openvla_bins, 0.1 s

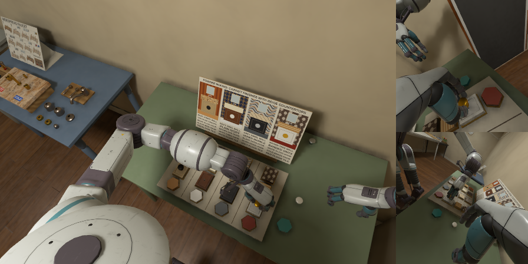R 527 264 872, 13 53 84, -83 -41 39, 70, tips 22 12 153, 34 103 155, 9 103 154. L 251 297 1036, 13 52 84, -87 -36 35, 18, tips 21 -39 152, 34 -78 154, 9 -77 154. Base. Camera 1143, -13 -52 -84

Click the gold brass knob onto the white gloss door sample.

128 128 128 128 128 128 152 128 128 128 128 128 128 128 128 128 128 128 130 127 130 127 7 128 128 128 128 128 128 128 128 128 128 128 128
